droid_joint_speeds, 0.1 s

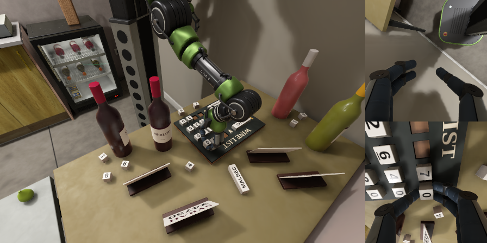R joints 25 23 46 -4 -111 9, 443 -419 868, -10 -13 -99, 86 -51 -2, 20, tips 0 -18 144, 12 19 146, -12 19 146. L joints 7 -60 144 -3 -105 -7, 118 224 1045, 32 0 -95, -95 0 -32, 36, tips 0 27 145, 12 -26 146, -12 -26 146. Torso joints 831. Base. Camera 516 -819 1389, -28 64 -72, 92 40 -1

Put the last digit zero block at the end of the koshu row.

[-0.01, 0.06, -0.17, 0.01, 0.11, 0.02, 0.96, 0.000, 0.000, 0.000, 0.000, 0.000, 0.000, 0.000, 0.000, 0.000, 0.01, 0.00, 0.00, 0.00, 0.00, -0.01, 0.72, 0.000, 0.000, 0.000, 0.000, 0.000, 0.000, 0.000, 0.000, 0.000, 0.000, 0.000, 0.000, 0.00]
